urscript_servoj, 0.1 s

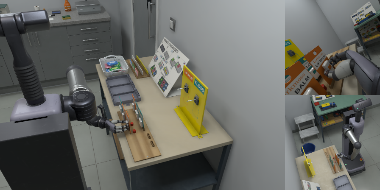R joints 96 -6 -7 106 129 74 90, 238 -354 888, 4 -100 -9, -100 -4 0, 20, tips 13 23 104, 20 55 106, 5 56 105, -8 34 55. Torso joints 809. Base. Camera -706 -210 1744, 80 -20 -57, -26 -97 -1
servoj([1.6712, -0.1045, -0.1216, 1.8550, 2.2511, 1.2842, 1.5757])
rq_move(191)
set_thumb([0.013, 0.023, 0.104])
set_index([0.020, 0.055, 0.106])
set_middle([0.005, 0.056, 0.105])
set_ring([-0.008, 0.034, 0.055])
set_torso([0.809])
set_base([0.000, 0.000, 0.0000])

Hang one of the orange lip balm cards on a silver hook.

servoj([1.7316, -0.1043, -0.1193, 1.9165, 2.2379, 1.2667, 1.5664])
rq_move(241)
set_thumb([0.014, 0.035, 0.101])
set_index([0.019, 0.049, 0.104])
set_middle([0.005, 0.050, 0.103])
set_ring([-0.008, 0.034, 0.052])
set_base([0.000, 0.000, 0.0003])
